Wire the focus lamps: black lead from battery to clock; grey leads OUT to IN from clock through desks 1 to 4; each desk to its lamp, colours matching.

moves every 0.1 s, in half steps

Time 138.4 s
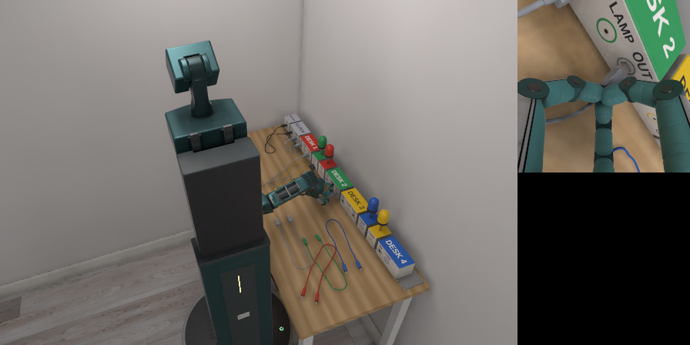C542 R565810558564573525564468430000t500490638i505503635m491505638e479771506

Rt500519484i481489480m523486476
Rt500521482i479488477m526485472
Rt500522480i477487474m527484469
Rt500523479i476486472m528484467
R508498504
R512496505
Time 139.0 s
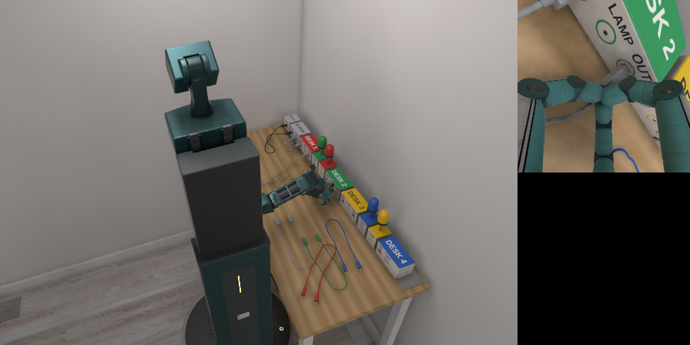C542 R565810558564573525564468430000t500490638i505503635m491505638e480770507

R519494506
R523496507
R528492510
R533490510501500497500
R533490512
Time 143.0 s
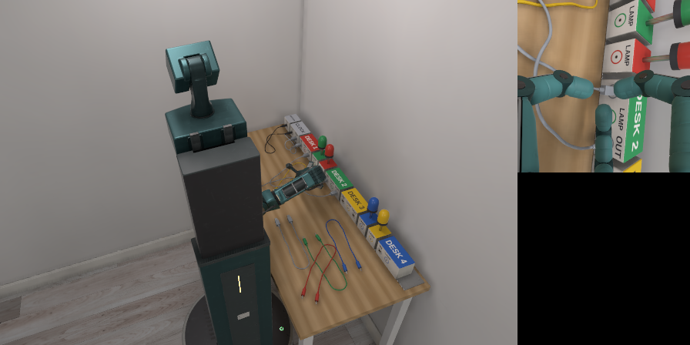C542 R546797576529557577587451504024t500479636i517510636m483510636e485768508

R454502540508446480500
R452506541508446479500
R455510536506450481500
R459512530505456484500
R468512523504464486500
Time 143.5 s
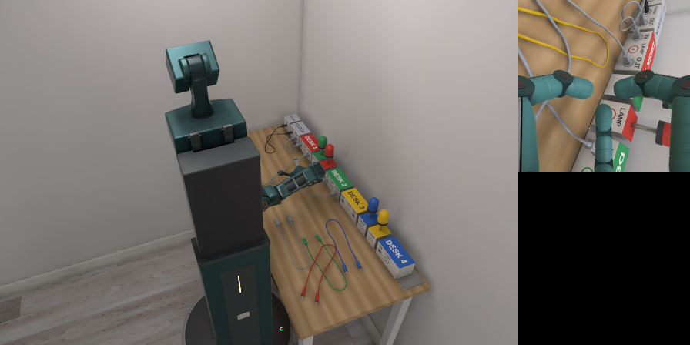C542 R535798585502549587570437534024t500479636i517510636m483510636e487766513

R476510516501472489500
R484508509500482494500
hold
hold
hold
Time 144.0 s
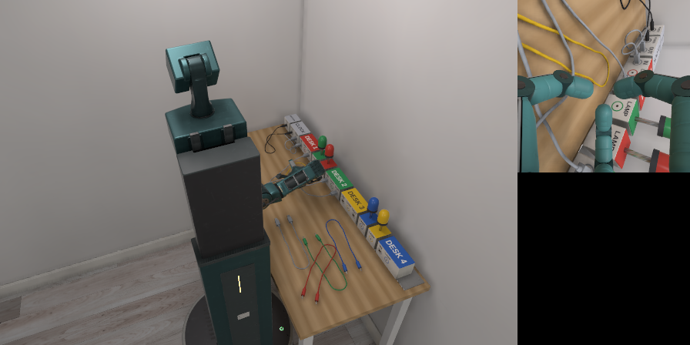C542 R530800588489549587559433545024t500479636i517510636m483510636e488765515

R500494500
R500484500e500484500
R500468500e500466500
R500454500e500454500
R499444498e500454500
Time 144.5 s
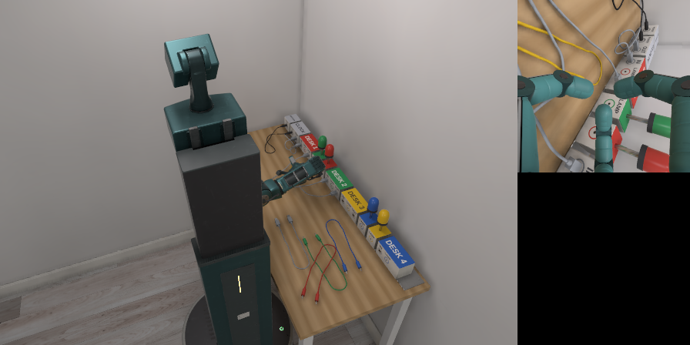C542 R530794588490549587559433545024t500479636i517510636m483510636e488759515

R499446498e500456500
R500454500e500456500
R500458500e500456500
R500462500e500456500
R500474500e500460500
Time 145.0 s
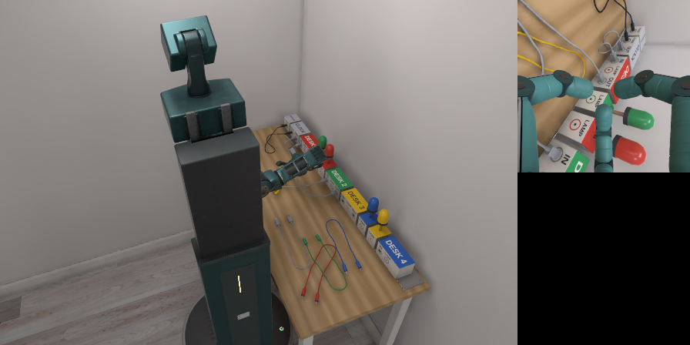C542 R530781588490549587559433545024t500479636i517510636m483510636e488748515

hold
hold
R500500500
hold
hold
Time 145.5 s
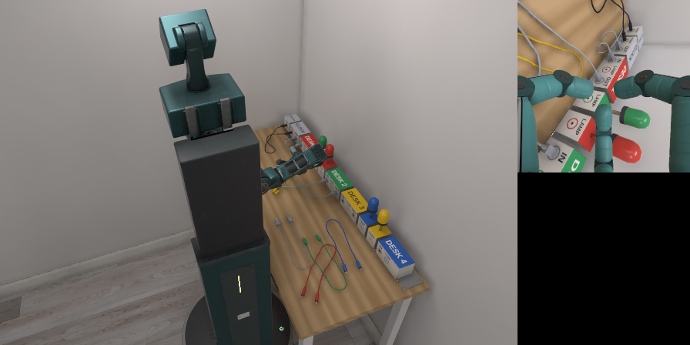C542 R530780588490549587559433545024t500479636i517510636m483510636e488745515

R493502504499492498500
R483508507498482494500
R473516513499472492500
R465522516497464490500
R458528514494454487500
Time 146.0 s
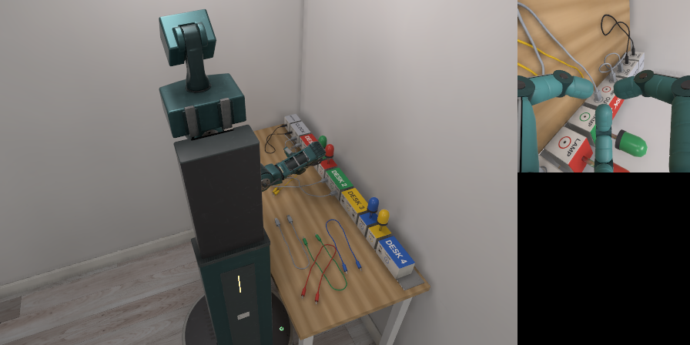C542 R523784590474551582543430557024t500479636i517510636m483510636e490743518

R452532514491448486500
R444536510487444487500
R442534508486442488500
R440530503483442487500
R441528500481442487500
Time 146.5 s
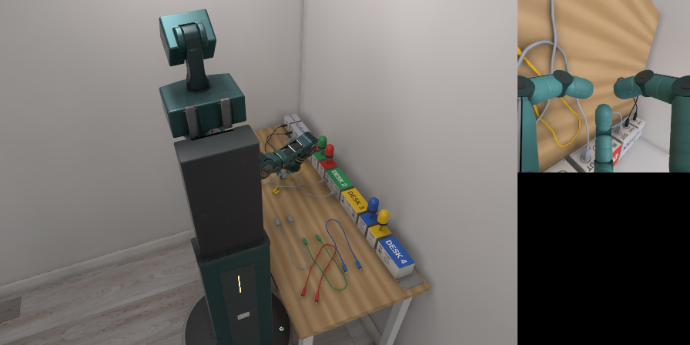C542 R508793591445564553500436577024t500479636i517510636m483510636e491738529

R438526497479440486500
R439522494477440487500
R438520491477442487500
R437518489479444486500
R437516487479442486500
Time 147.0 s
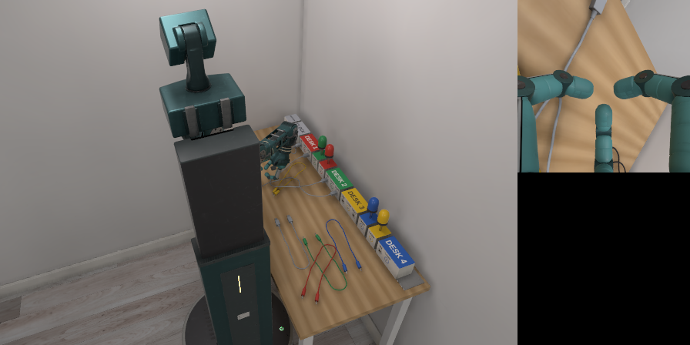C542 R492799588437577507451454574024t500479636i517510636m483510636e484733542

R438514484479444486500
R444512482483448487500
R453512484486456488500
R466508486489466491500
R475506489492476494500
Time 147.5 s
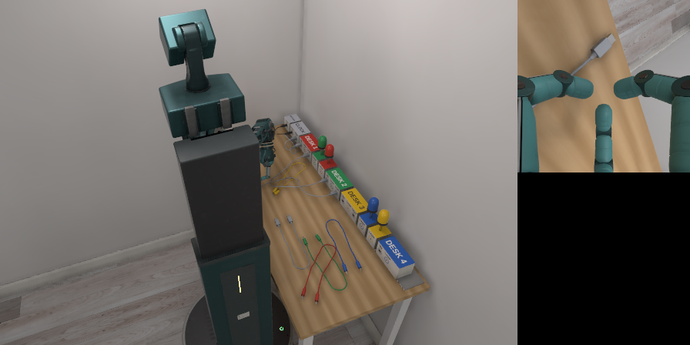C542 R480802583450582472421470554024t500479636i517510636m483510636e472734548

R487504494495488497500
hold
R500500500500500500500
hold
hold
R492506490
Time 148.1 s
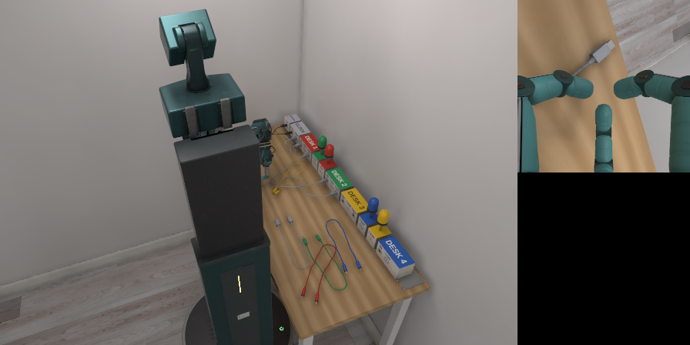C542 R479803582452582469419472551024t500479636i517510636m483510636e470734549

R486516477499500503500
R479532469494500508500
R479540469493500511500
R483544472494500508500
R488544481
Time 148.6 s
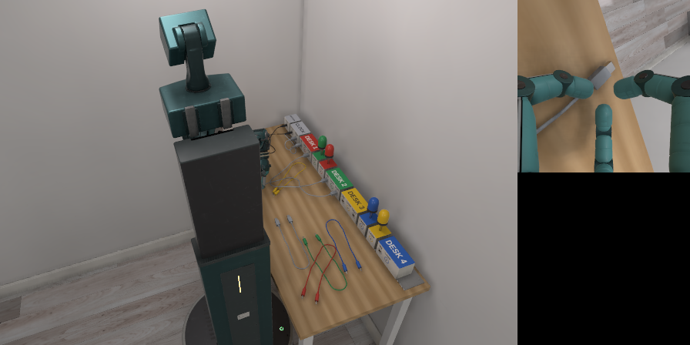C542 R474812574447577466421469552024t500479636i517510636m483510636e469737546

R492536490
R496524495
R499516498
R500512500
R501506502
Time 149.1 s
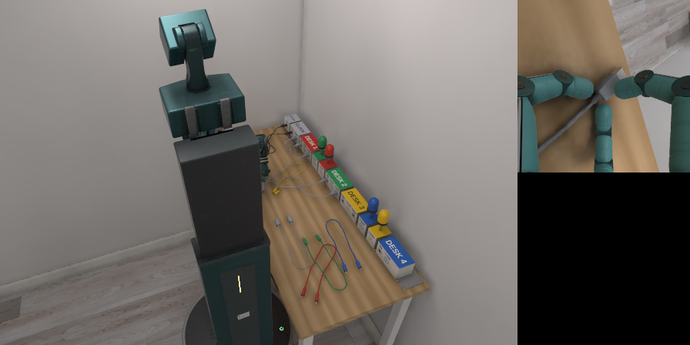C542 R473817573447577466421469552023t500479636i517510636m483510636e470735548

R500502500500500500500
hold
Rt500503500i498499500m502499501
Rt500506500i496498500m504498500
hold
R499502498t500504500i496498500m504498500
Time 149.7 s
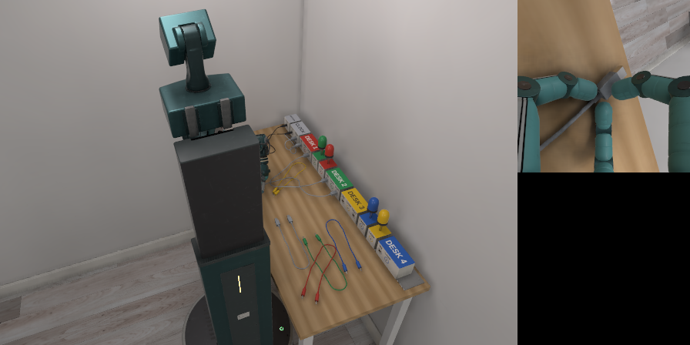C542 R473817574447578466421468552016t500484636i515508636m486508636e470735548

Rt500504500i496498500m504498500
Rt500504500i496498500
Rt500504500i496498500m504498500
Rt500504500i496498500m504498500
Rt500502500i496498500m504498500
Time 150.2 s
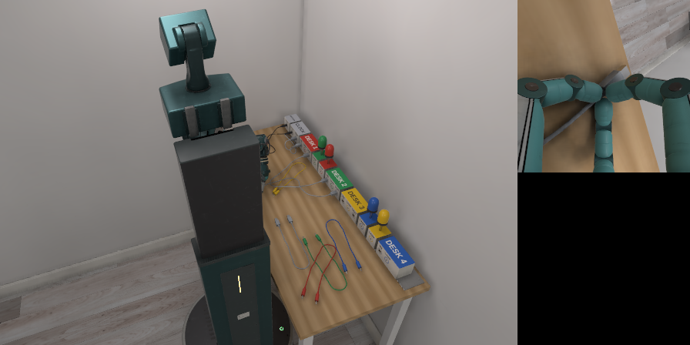C542 R473817574447577466421469552006t500489637i510506637m490506637e470734549

Rt500504497i495497496m505497496
Rt500512489i485491486m516491485
Rt500519481i477487475m524486472
Rt500520482i479488478m525485472
Rt500517487i483490484m522488479
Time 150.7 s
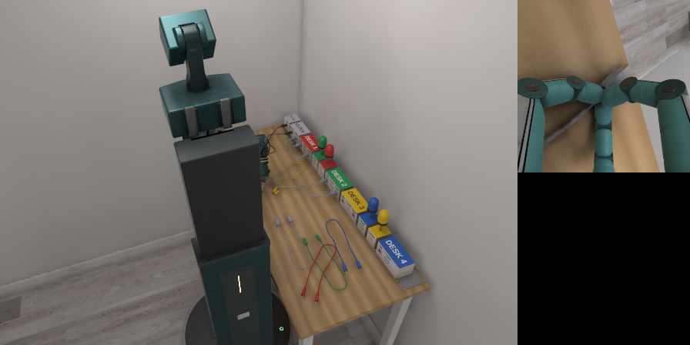C542 R473817573447577466421469552001t500490636i505503633m491505636e470734549

Rt500516488i485491486m520488481
R500496500i484491486
R500490500i484491485
R504482505m521488480
R508474510
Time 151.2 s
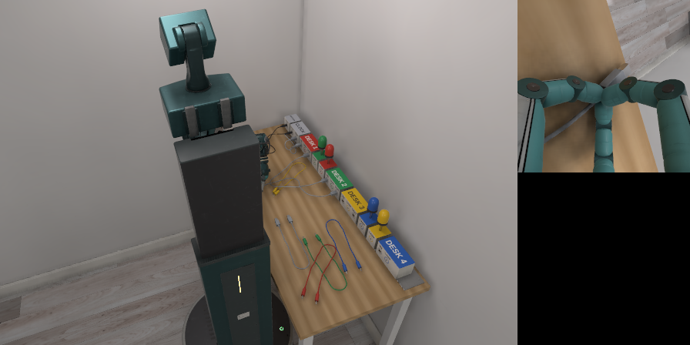C542 R474815574447577466421469552000t500490637i505503634m491505637e470735547

R512466517t500517487
R516464522
R516466522
R514470518m521488479
R508482510i483490484
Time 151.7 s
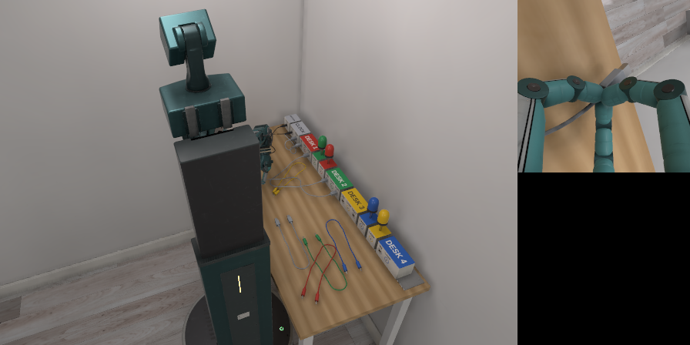C542 R477807579447577466421469552000t500491637i505503634m491505637e472732551

R504494505
hold
R500500500
hold
hold
hold
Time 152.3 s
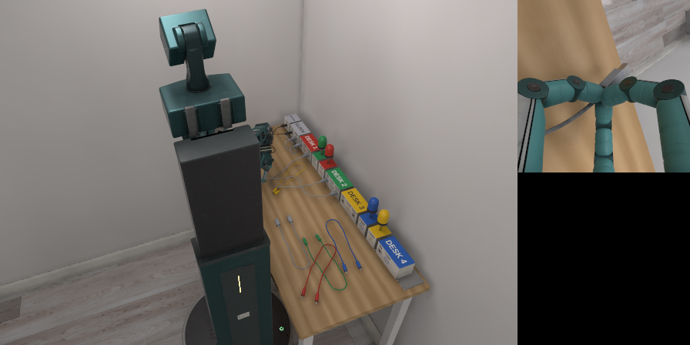C542 R478806579447577466421469552000t500491637i505503634m491505637e472731551

hold
hold
hold
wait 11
R510496497501510504500
R522492491500522506500
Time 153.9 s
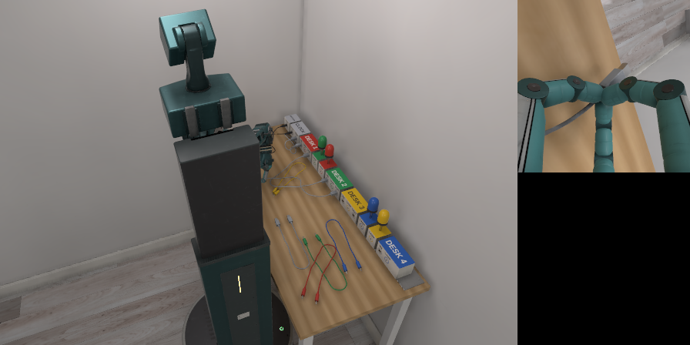C542 R478806579445577467422468554000t500491637i505503634m491505637e473731551

R539492483501534510500
R553492476502542514500
R569492467505550515500
R581492459507556517500
R586494453511558515500
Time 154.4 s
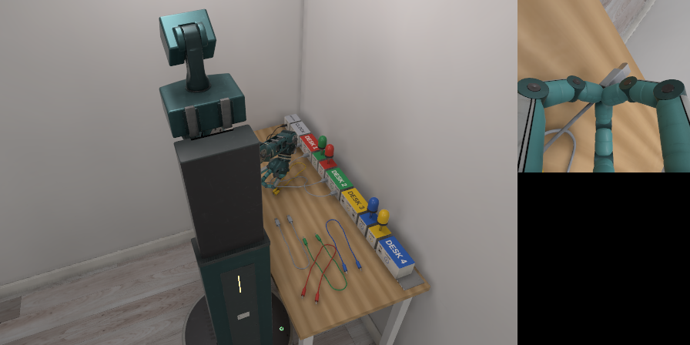C542 R493803573429570495454458578000t500491637i505503634m491505637e487733541

R587494451513558515500
R588494446513558513500
R585494445514558510500
R581494444517560507500
R575494446516558505500
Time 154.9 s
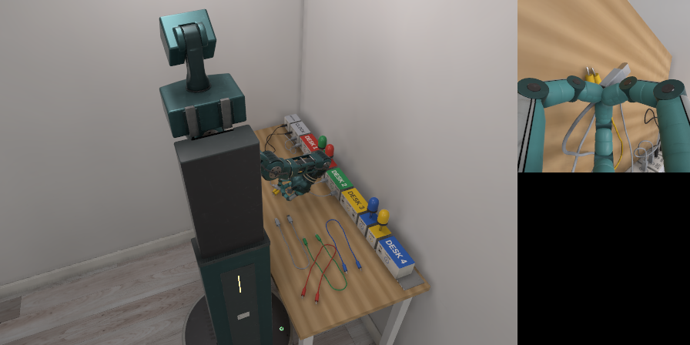C542 R515802561432559543504444583000t500491637i505503634m491505638e500735522

R566494449516554503500
R556494459513548502500
R539498471509538501500
R527498481506528498500
R513500489504516499500
